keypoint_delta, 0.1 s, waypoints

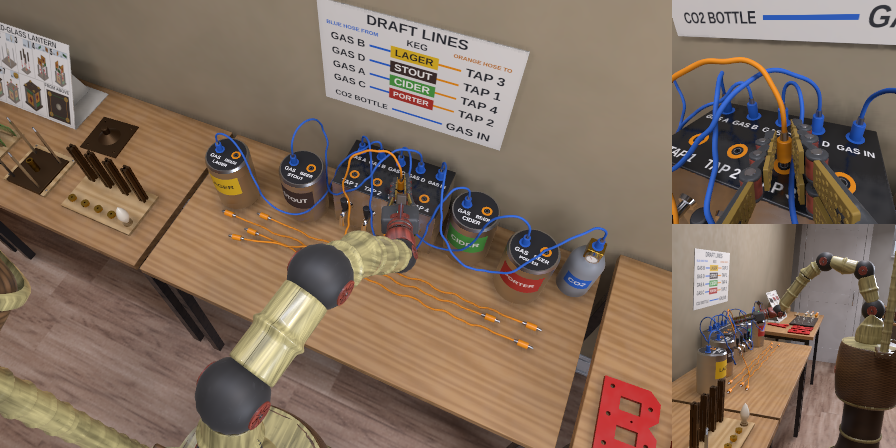R 107 1219 879, 9 29 95, 100 -4 -8, 17. Base. Camera 2242, -5 85 53, 100 6 0

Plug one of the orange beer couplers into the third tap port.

R498520494517501499484502502 B500500500
